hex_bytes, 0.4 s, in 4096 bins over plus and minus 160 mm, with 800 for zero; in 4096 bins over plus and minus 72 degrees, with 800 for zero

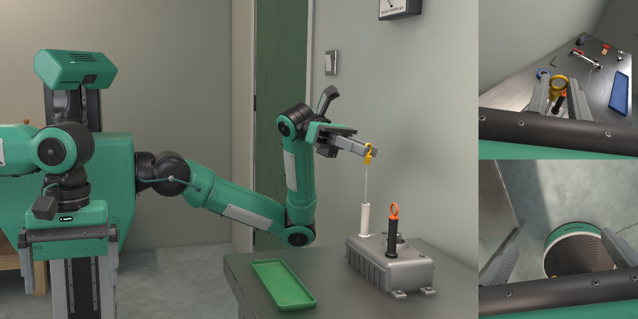R -257 309 665, 0 100 0, -97 0 -23, 110. L 259 145 922, 59 21 -78, -77 -13 -62, 23. Camera 392, 0 18 98, 100 0 0

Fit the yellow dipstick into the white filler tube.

80080080080080080000051479E8A3800800800FFF
